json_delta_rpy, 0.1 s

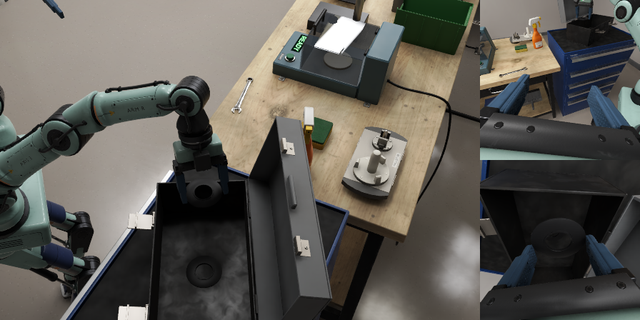R 416 -445 233, -1 -32 -95, 100 -5 0, 80. L 259 277 295, 41 -85 -34, -91 -36 -18, 94. Camera 241 -1130 1139, 23 62 -75, 94 -34 1

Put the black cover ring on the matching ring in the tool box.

{"right": {"position": {"x": -5.6, "y": -14.8, "z": -12.4}, "rotation": {"roll": 0.1, "pitch": 0.0, "yaw": -3.7}, "grip": 0.70}}
